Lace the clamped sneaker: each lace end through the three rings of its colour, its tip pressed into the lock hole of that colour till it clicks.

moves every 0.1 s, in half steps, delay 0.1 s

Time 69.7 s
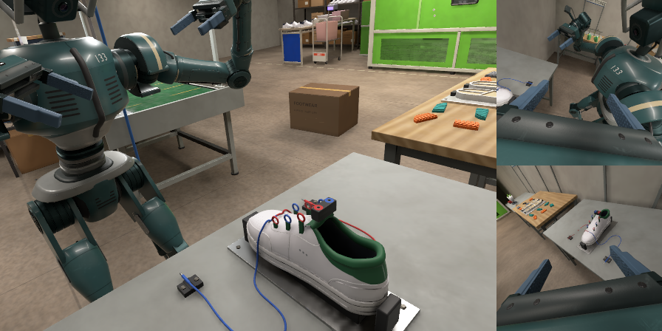C526 R425526381587549506502508400110e342556343 L460507466434539436429497571110e483548540

hold
B502502499
B508507495
B517513491
B526520486
B532525482
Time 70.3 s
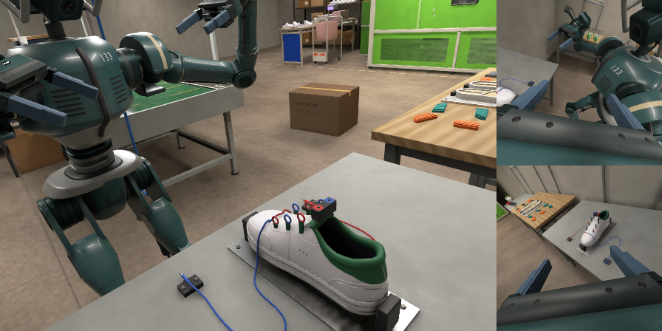C526 R429526380587549504500508400110e344556344 L466507464433539437431497572110e488548539

B538530479
B542532477
B544534476
B544534475
B543533476
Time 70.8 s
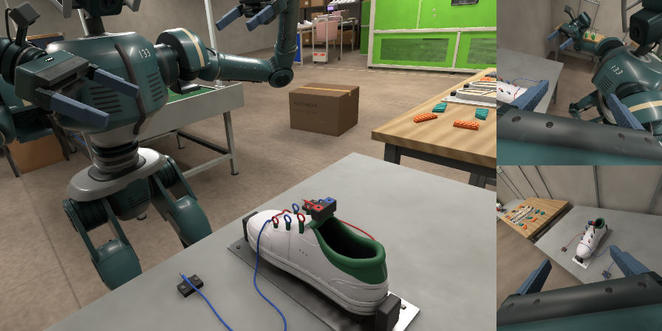C526 R449526374587549497492508401110e360556345 L492507455428539443437497577110e519548528

B540531478
B534527481
B528522484
B520516488
B512510493
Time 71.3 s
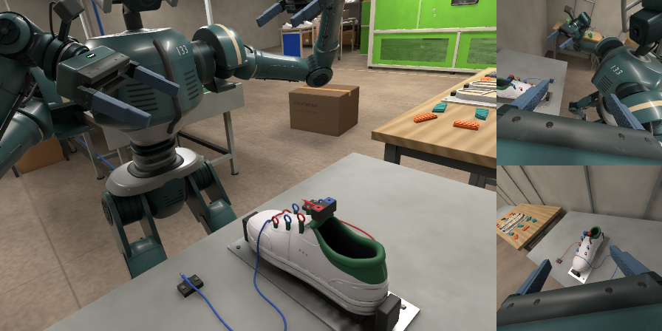C526 R466526368587549491485508402110e376556345 L515507446424538448443497582110e548548516

hold
hold
hold
hold
hold
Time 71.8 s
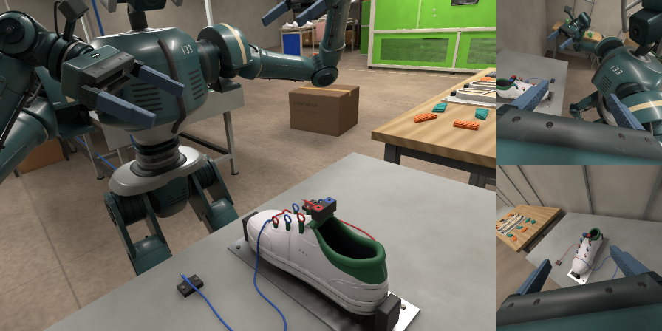C526 R467526368587549490484508402110e378556345 L516507445423539449443497582110e553548514

R507504499497498501460 L502506496503498499460
R512508497496496503460 L503512490504494497460
R525514494493492505460 L506520483505488498460
R535520492490490506460 L509528476506484496460
R545526488488486507460 L513540468510480494460
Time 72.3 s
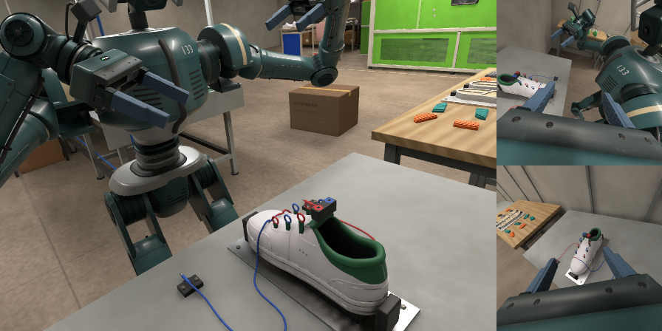C526 R471528367586551492488504401082e380556345 L518510442427541445438495579084e552548515

R552532485484484510460 L515548463513476491460
R556536485481480511460 L518554458517472493460
R554538484481478511463 L520560454518468491461
R544540483483476512500 L521562452518466491500
R531540482485474513500 L519562451516466490500
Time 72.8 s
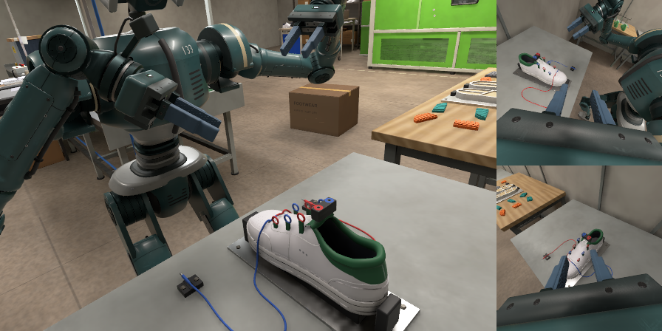C526 R485537363581558498505489401037e389558345 L522524431446555436421491560039e551547519

R519538483489472513500 L521562452516466490500
R510538483492470512500 L521562452518466491500
R502538483493470510500 L522562455518468491500
R493538481492470512500 L522562455517468488500
R491536482494470513500 L522560455517466488500
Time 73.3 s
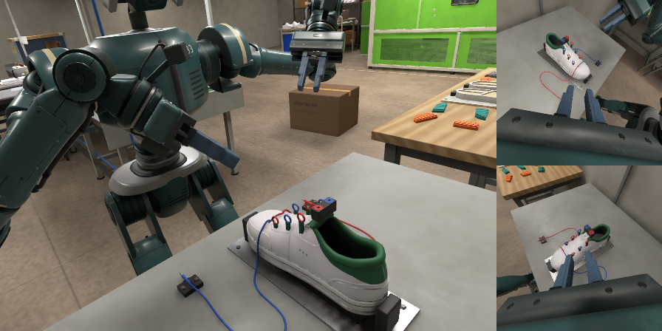C526 R488548358573567513533482407022e391559345 L527541419471569434406491532022e552545517

R491536482494470513500 L522558455518466491500
R493534483495472511500 L520556459516470490500
R493532486496474509500 L517552464515472492500
R494526488496478509500 L514542471512476493500
R494520488495482506500 L513532477510482494500
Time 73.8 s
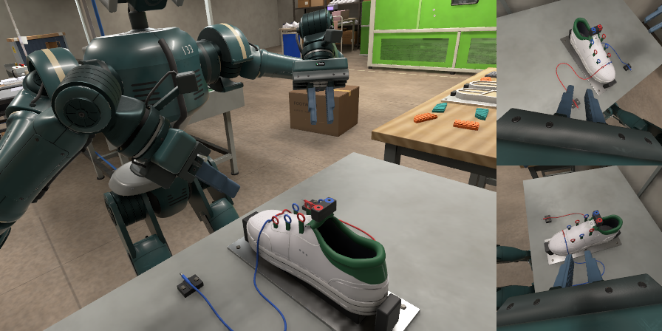C526 R486557354561575527557482420022e391559345 L532556408495580440400497504022e555549504

R495514491496488505500 L510522485507486495500
R497510496498492504500 L505516489504490497500
L503508495
hold
hold
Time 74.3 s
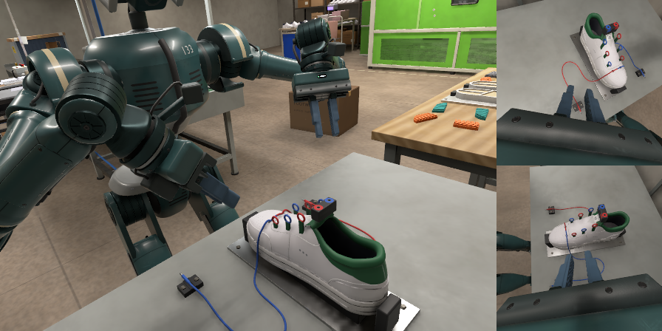C526 R486559352555578530565483426022e393558345 L534561405503583444400500495022e555551497

hold
R500502500500500500497 L496512505504496502500
R502504501500500500497 L491526509506488501500
R503508504 L485546517508478502500
R502512505 L482560524509472504500
R503514508 L479570530513468506500
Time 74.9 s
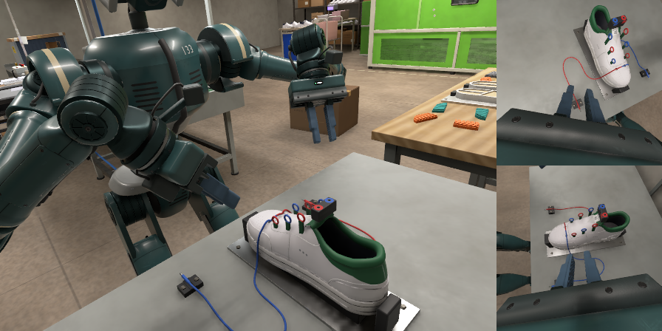C526 R486560353556578530564483426019e393558345 L532566406507585447401499487022e555553497

R503512508 L476574531513466504500
R505512509 L474576532513464504500
R505514509 L474576532513464504500
R503514508500502500500 L474576532515464505500
R504512506 L475572530513466504500
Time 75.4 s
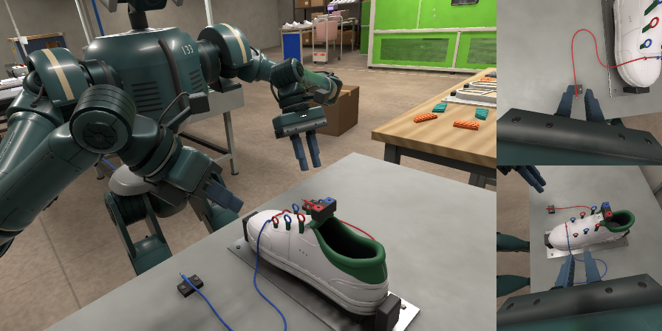C526 R487564355556578530564483425019e392560346 L526585415517591461410499456022e551561498

R502510505 L479560525512470503500
R502508505 L484546519507478503500
L492526512505488503500
L496510505502496501500
L500500500
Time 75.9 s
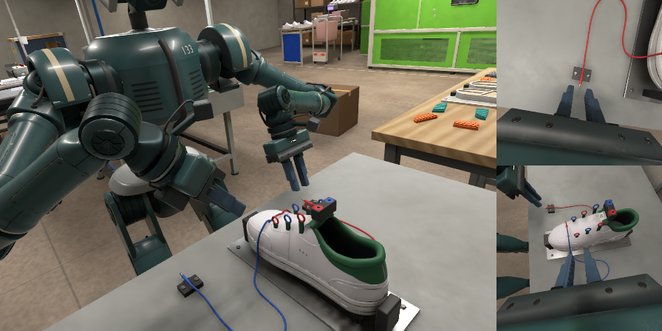C526 R487566356556578529564483425019e392562346 L521600421522594474423501437022e547568496

hold
hold
L501508498
L499516497500502500500
L499526497
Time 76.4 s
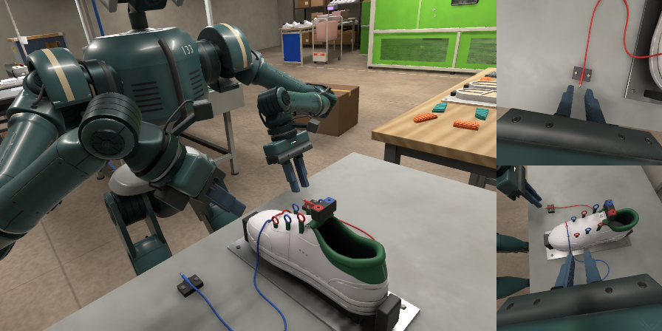C526 R487566356556578529564483425019e392562346 L521601421522594474423501437022e547569496

L501530498
L501528498
L501520498
L501512498
L501506498
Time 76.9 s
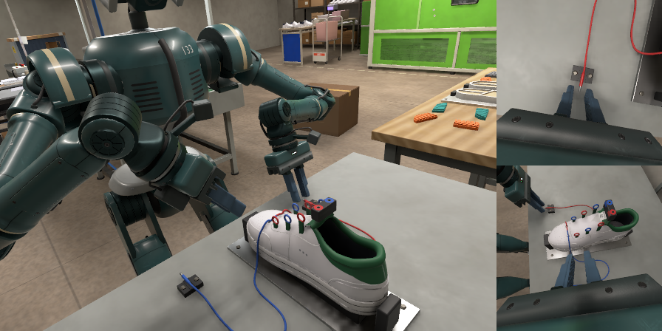C526 R487566356556578529564483425019e392562346 L521607420522594474422501437022e546570498

hold
hold
L500500500500502500478
hold
hold
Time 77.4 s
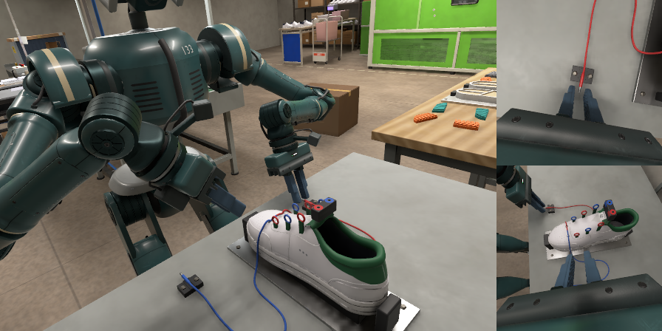C526 R487566356556578529564483425019e392562346 L521608420522594474422501438013e546570498

hold
hold
hold
R501500503500498500500 L499492502
R504502506500494500500 L497482501
R506502510504490502500 L495468497501506498500
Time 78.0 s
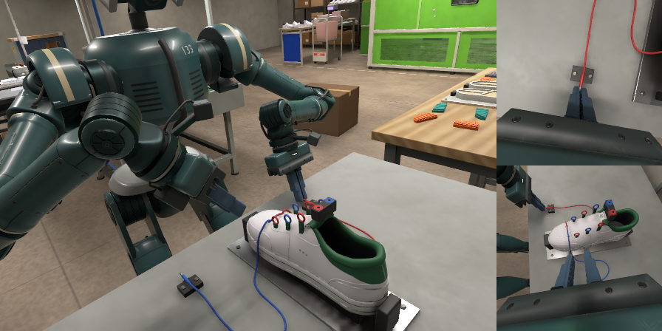C526 R487566356556578530564483425019e392562346 L521607420522594474422501438003e546570498

R507502512505486503500 L489456490502514496500
R507500514505484503500 L485448480505524494500e514482451
R507502514505484503500 L484448473507530490500e523462438
R508502515505484503500 L482448467508534488500e527444433
R507502517505484503500 L482446465506536487500e527434435
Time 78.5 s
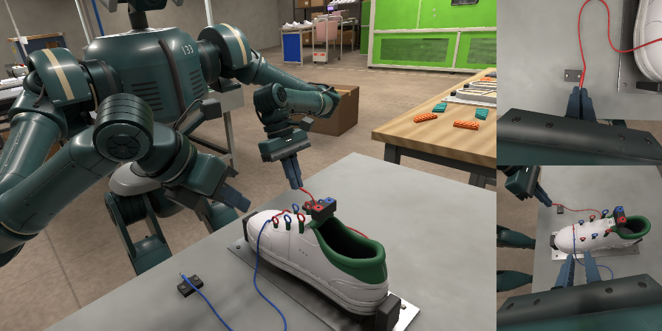C526 R489566359550577539573487433019e397562346 L518596416522594473413506451003e549566489

R507500517505484503500 L482446465508536488500e525430439
R507502514505484503500 L481446466508536488500e520424441
R507502512505484503500 L482448467507536490500e513418449
R507502514505484503500 L482450465507536490500e507426452
R507500517505482503500 L480456459507536490500e499436451
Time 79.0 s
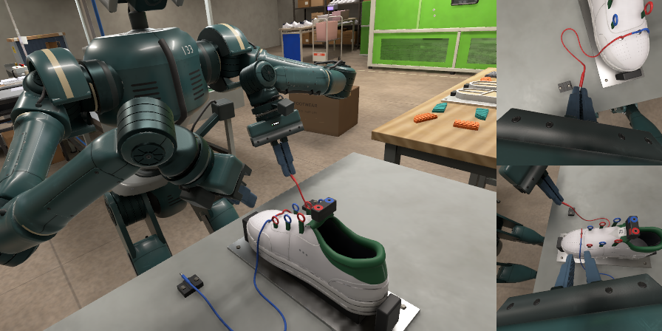C526 R491567363541576550583492444019e403561346 L513581407523593472403519483003e555546472

R507502517505482503500 L476466453506536487500e489448444
R507502514505484503500 L474480448506536487500e483464443
R505502513505486503500 L470490446505536489500
R508502515505486503500 L470494443505536489500
R509506518505486504500 L471496444505534489500
